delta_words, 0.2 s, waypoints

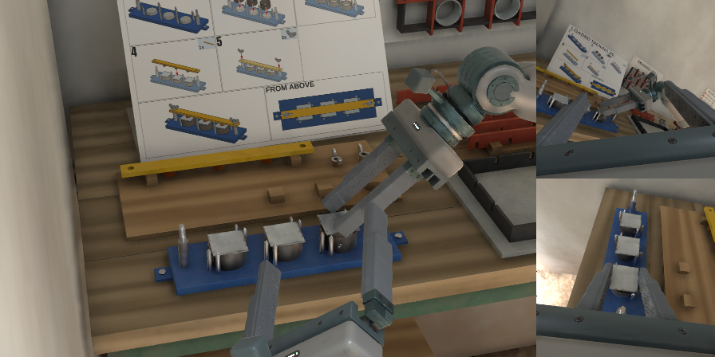R 86 681 961, -73 66 -17, -23 0 97, 45. L 46 550 716, 11 -14 98, 75 -64 -17, 128. Base. Camera 740, -1 54 84, 100 1 0

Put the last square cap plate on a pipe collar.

R down 5 close 4 L right 0 B500500500
